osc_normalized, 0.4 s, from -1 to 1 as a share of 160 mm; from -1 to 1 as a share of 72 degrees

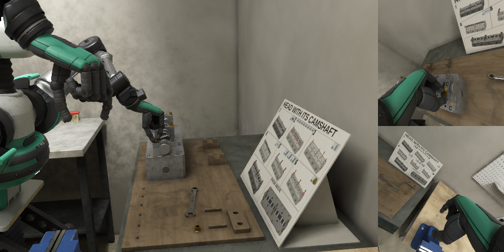R 347 -347 1215, 0 0 -100, 100 1 0, 30, tips 15 16 125, 15 78 126, 6 44 74, -10 40 66, -22 39 59. L 435 177 1011, 4 3 -100, -80 -60 -5, 1, tips 16 -36 124, 16 -58 125, 7 -44 71, -9 -40 63, -21 -39 56. Base. Camera 492 -945 1341, 5 97 -26, 100 -6 -5

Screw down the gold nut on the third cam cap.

[0.000, 0.000, 0.000, 0.000, 0.000, 0.000, 0.37, 0.000, 0.000, 0.000, 0.000, 0.000, 0.000, 0.000, 0.000, 0.000, 0.000, 0.000, 0.000, 0.000, 0.000, 0.000, 0.001, -0.005, -0.001, 0.003, 0.005, -0.662, 1.00, 0.000, 0.000, 0.000, 0.000, 0.000, 0.000, 0.000, -0.001, -0.018, -0.006, 0.001, -0.018, -0.003, 0.000, -0.010, 0.000, 0.000, 0.000]
